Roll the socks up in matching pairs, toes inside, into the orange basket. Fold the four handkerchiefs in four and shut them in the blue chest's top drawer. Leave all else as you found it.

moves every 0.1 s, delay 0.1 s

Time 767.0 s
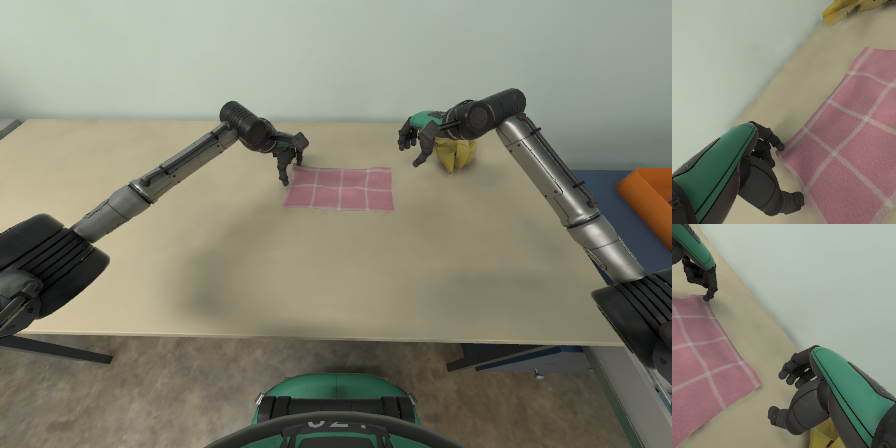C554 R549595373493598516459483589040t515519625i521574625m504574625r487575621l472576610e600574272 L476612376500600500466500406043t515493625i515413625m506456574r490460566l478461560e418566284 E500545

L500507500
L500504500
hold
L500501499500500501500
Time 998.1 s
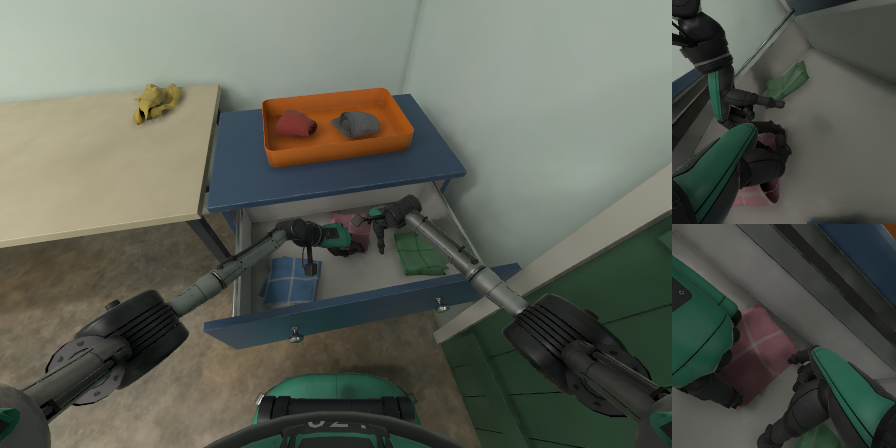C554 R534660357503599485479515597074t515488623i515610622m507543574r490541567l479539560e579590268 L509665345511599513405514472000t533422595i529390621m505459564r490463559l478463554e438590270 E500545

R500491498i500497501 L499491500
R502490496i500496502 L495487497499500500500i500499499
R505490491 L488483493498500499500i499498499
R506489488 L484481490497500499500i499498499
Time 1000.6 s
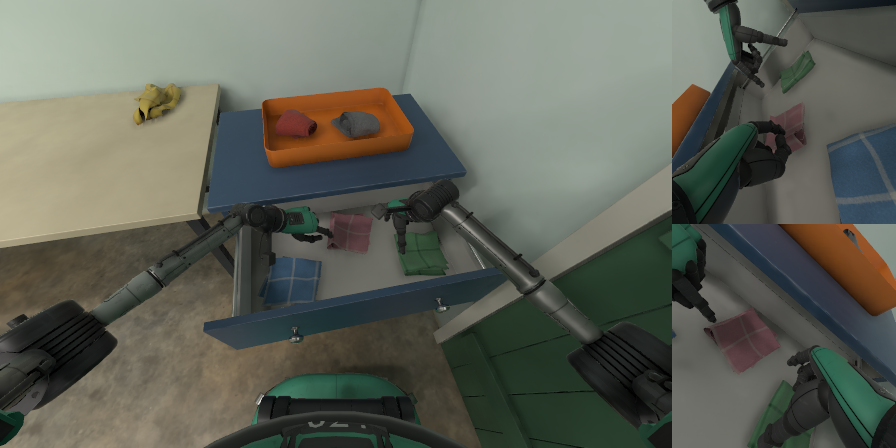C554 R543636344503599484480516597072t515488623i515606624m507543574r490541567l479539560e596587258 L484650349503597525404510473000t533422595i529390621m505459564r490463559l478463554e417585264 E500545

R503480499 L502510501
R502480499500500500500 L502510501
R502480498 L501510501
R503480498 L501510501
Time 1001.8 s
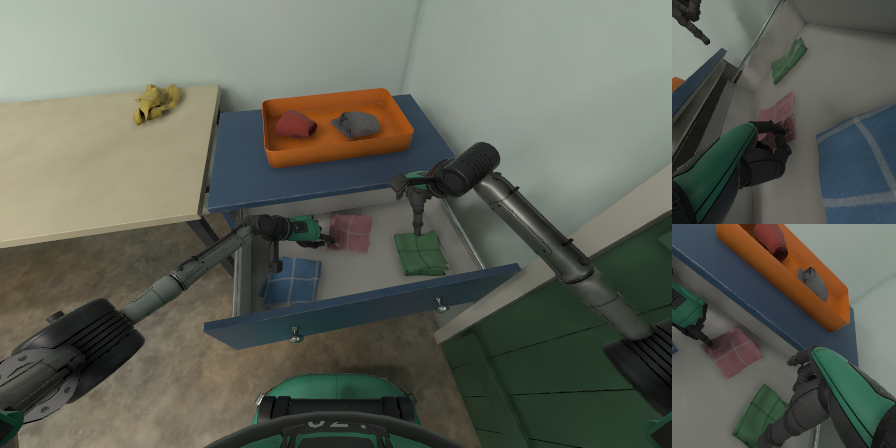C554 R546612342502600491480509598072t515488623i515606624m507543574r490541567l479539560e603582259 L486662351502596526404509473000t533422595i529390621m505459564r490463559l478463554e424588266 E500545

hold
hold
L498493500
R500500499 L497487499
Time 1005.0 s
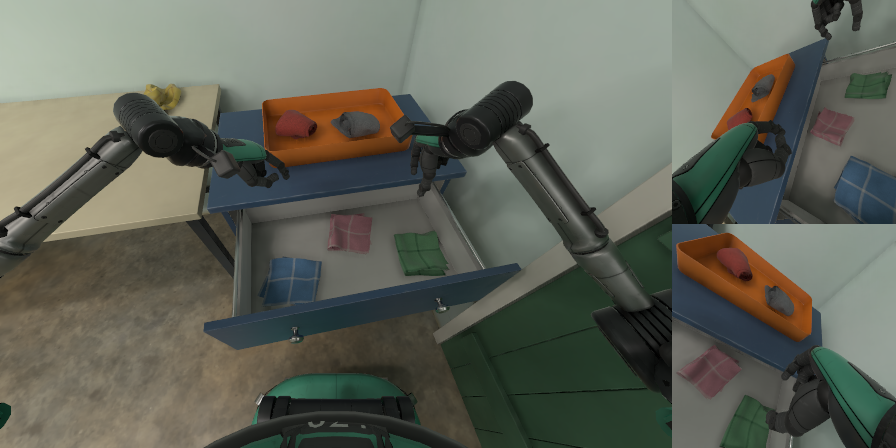C554 R547589346500600499496501600027t515516625i515573625m506543573r490541565l479539558e601578267 L466590339500600501445501416000t533422595i529390621m505459564r490463559l478463554e395567261 E500545

R500492502501503500500t500498500i500506500m500500501r500500501l500499501 L497490501499493500500
L499496500
R500500500
hold
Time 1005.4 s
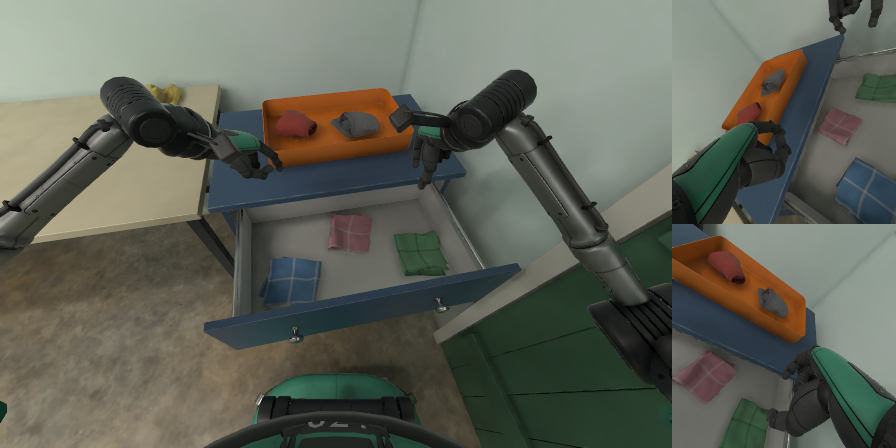C554 R547586347500600500500500600030t515515624i515578625m506543574r490540566l479539560e600578268 L464587339501600500453500412000t533422595i529390621m505459564r490463559l478463554e395565262 E500545

hold
Lt500506508i498500501m500500501
Lt497528524i494501502m500500503r500499501l500500501
Lt491555530i490503502m501498507r500500502l501500501
Lt486570521i490505502m501498507r500499505l501500502
Lt486559506i493503501m501499505l501499504
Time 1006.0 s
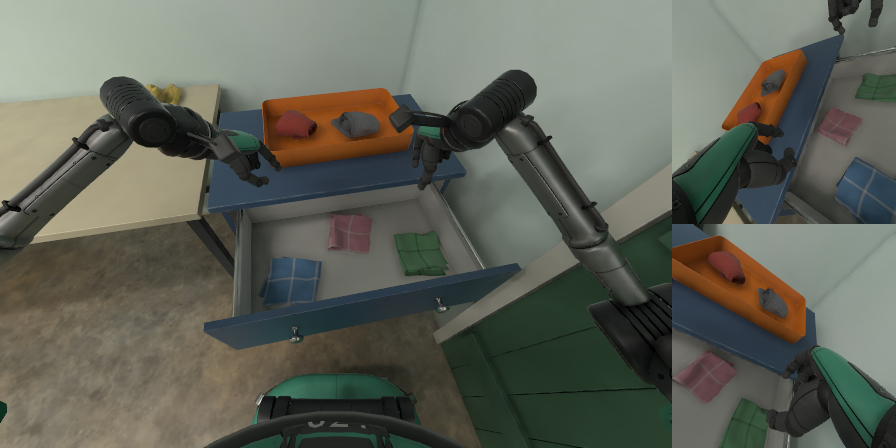C554 R547586347500600500500500600031t515515625i515579625m506543574r490540566l479539560e600578268 L464587339500600500453500412009t530450619i522391623m506459568r490462560l478463555e395565262 E500545

Lt490537496m500498504l500499503
Lt495518496
Lr500499501l500499501
hold
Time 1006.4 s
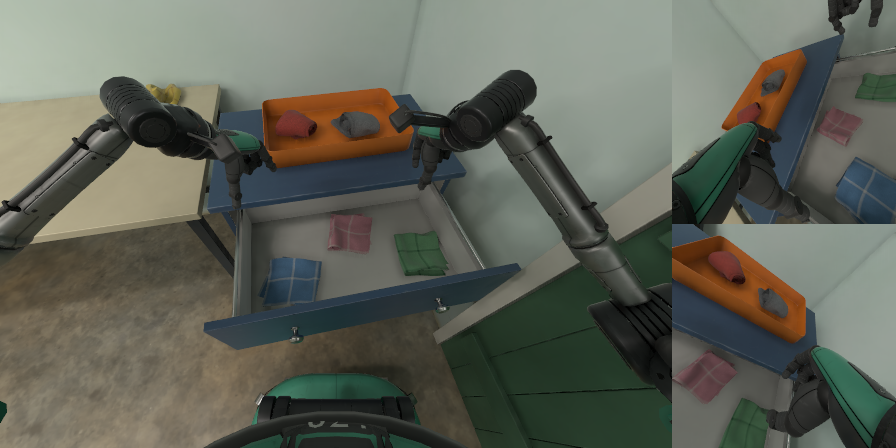C554 R547587347500600500500500600031t515515625i515579625m506543574r490540566l479539560e600578268 L464587339500600500453500412068t515510624i516395624m506456574r490461564l478462558e395565262 E500545

Lr500499501 B500503501
Lr500499501 B499509502
Lr500499501 B498516504
B497522506
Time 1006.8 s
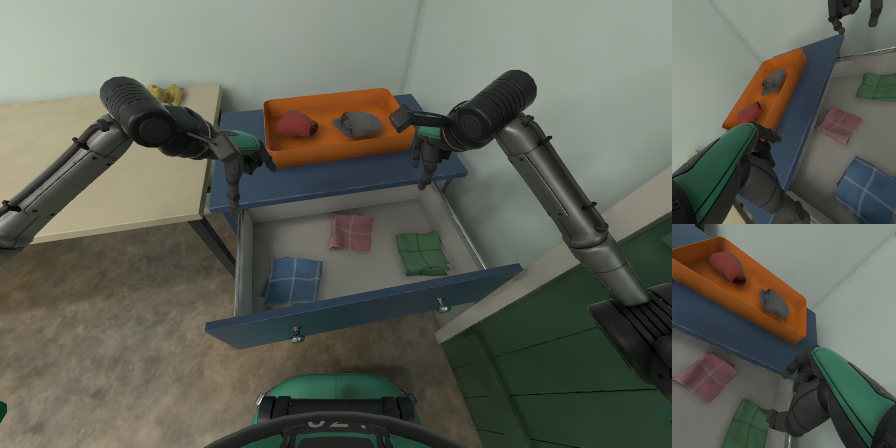C554 R547587347500600500500500600031t515515625i515579625m506543574r490540566l479539560e599578268 L464587339500600500453500412071t515512623i515395624m506456574r490460565l478461559e394565262 E500545

B497529507
B496535509
B495540510
B494545512
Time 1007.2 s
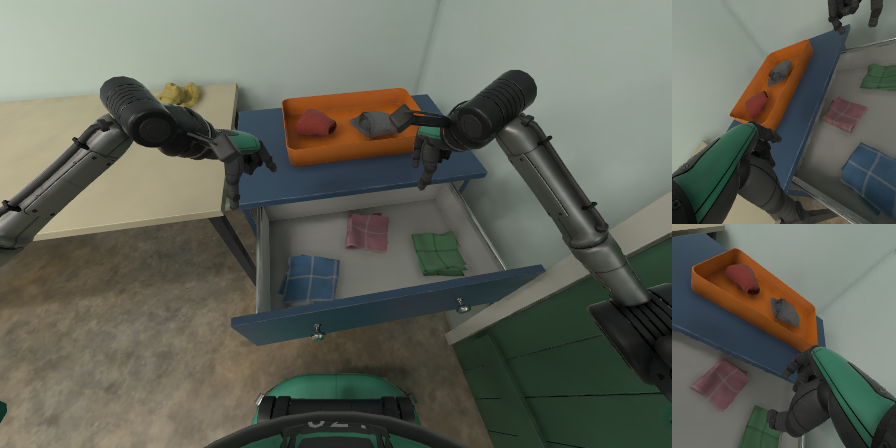C554 R547587347500600500500500600031t515515625i515579625m506543574r490540566l479539560e597578268 L464587339500600500453500412071t515512623i515395624m506456574r490460566l478461559e392565261 E500545

B494549513
B493553514
B493557514
B493560515
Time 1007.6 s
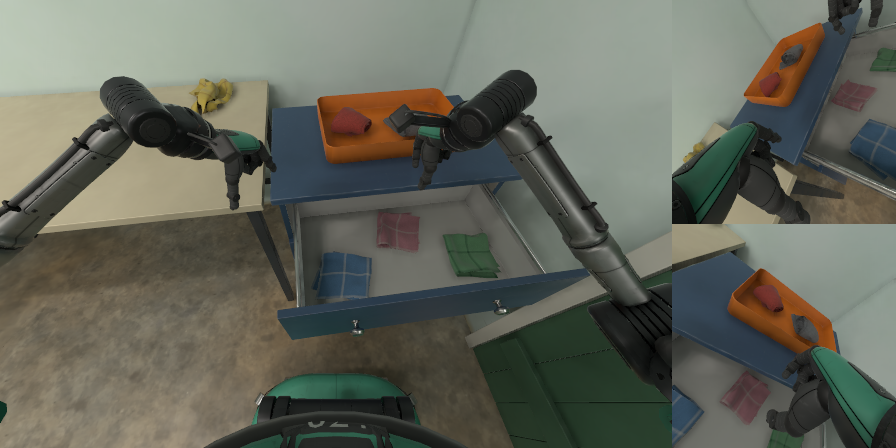C554 R547587347500600500500500600031t515515625i515579625m506543574r490540566l479539560e597578268 L464587339500600500453500412071t515512623i515395624m506456574r490460566l478461559e392565261 E500545

B493561516
B492561516
B492562516
B492561516
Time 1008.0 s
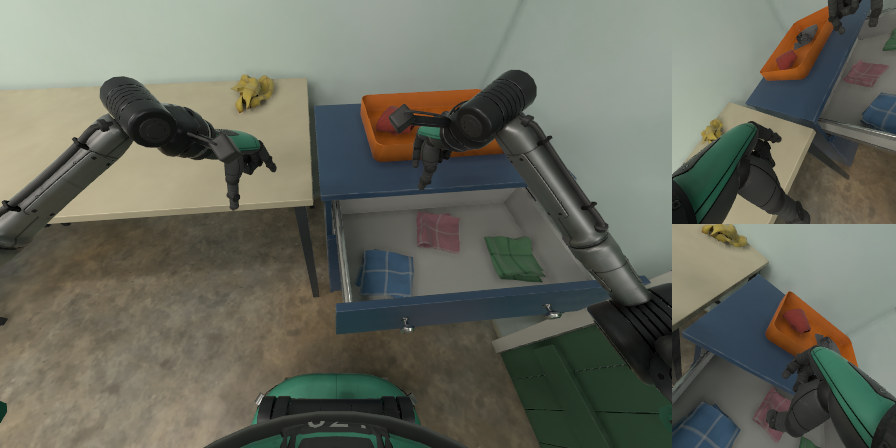C554 R547587347500600500500500600031t515515625i515579625m506543574r490540566l479539560e600578268 L465587339500600500453500412071t515512623i515395624m506456574r490460566l478461559e395565262 E500545

B492560515
B492558515
B493556514
B494552513
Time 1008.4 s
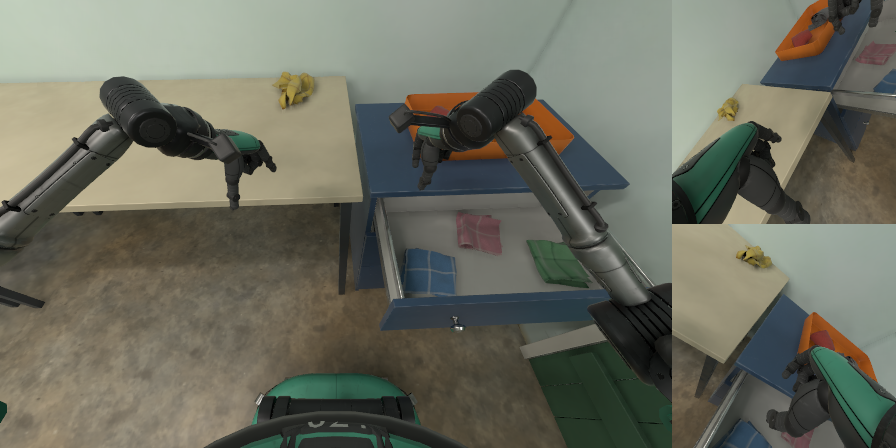C554 R547587347500600500500500600031t515515625i515579625m506543574r490540566l479539560e597578268 L464587339500600500453500412071t515512623i515395624m506456574r490460566l478461559e392565261 E500545

B494548512
B495543512
B495538510
B496533508
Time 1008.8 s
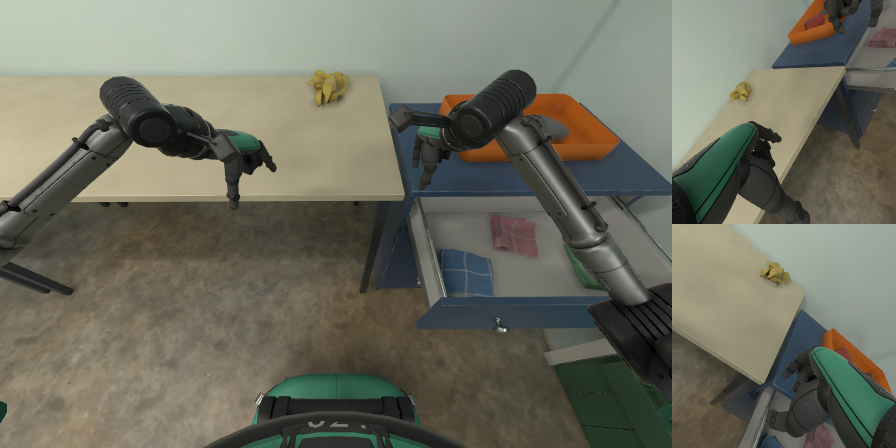C554 R547586347500600500500500600031t515515625i515579625m506543574r490540566l479539560e601578268 L465587339501600500453500412071t515512623i515395624m506456574r490460566l478461559e395565262 E500545

B497527507
B498520505
B498513503
B499506502
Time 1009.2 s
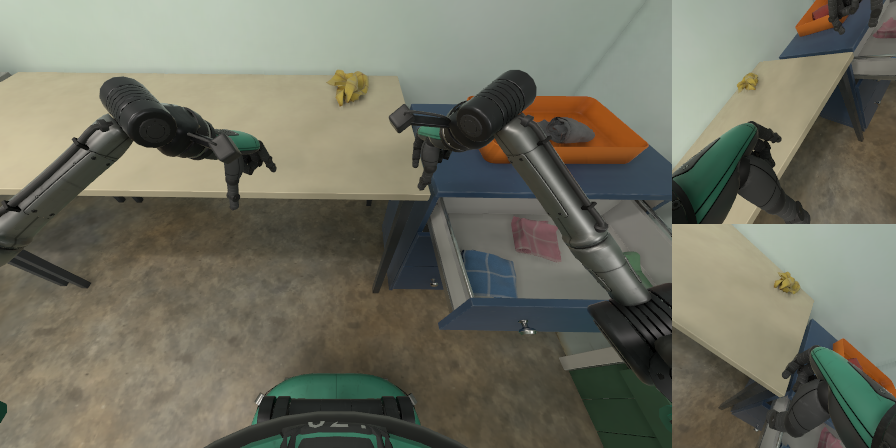C554 R547586347500600500500500600031t515515625i515579625m506543574r490540566l479539560e601578268 L465587339501600500453500412071t515512623i515395624m506456574r490460566l478461559e396565262 E500545

L502499500 B501502501
B505502500
B510505500
B514507500
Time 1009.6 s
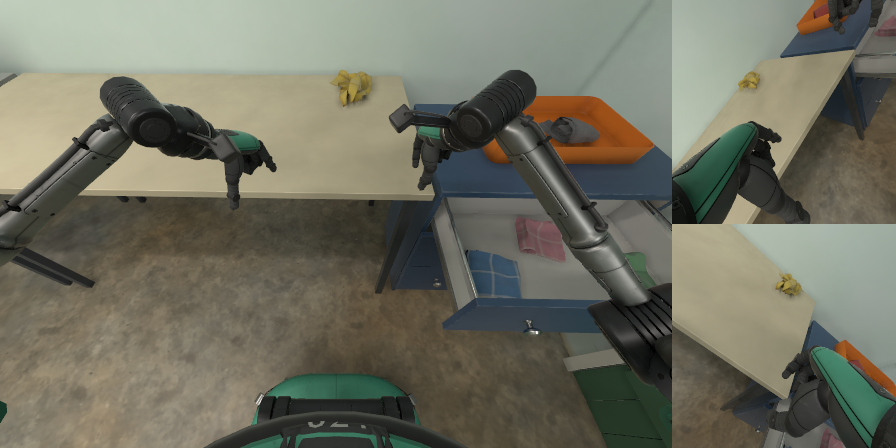C554 R547586347500600500500500600031t515515625i515579625m506543574r490540566l479539560e600578269 L464586339500600500453500412071t515512623i515395624m506456574r490460566l478461559e394566263 E500545

B518508500
B522510500
B526512500
B529514500
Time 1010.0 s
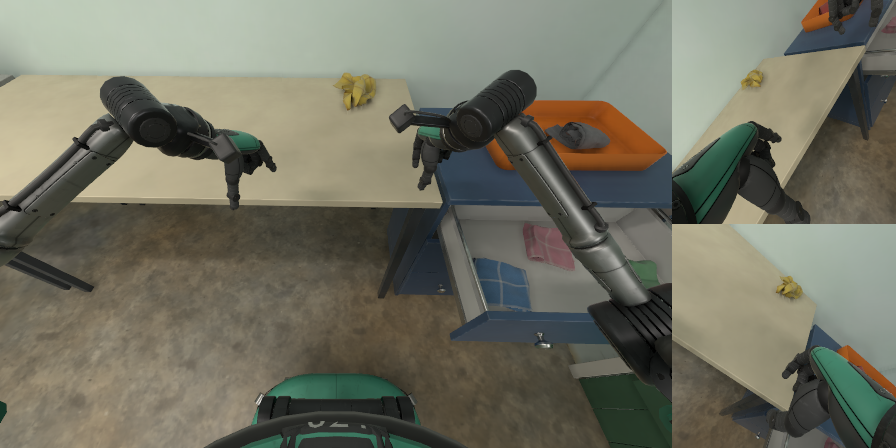C554 R547586347500600500500500600031t515515625i515579625m506543574r490540566l479539560e600578268 L464587339500600500453500412071t515512623i515395624m506456574r490460566l478461559e395565262 E500545

B532516500
B535517500
B538518500
B540519500
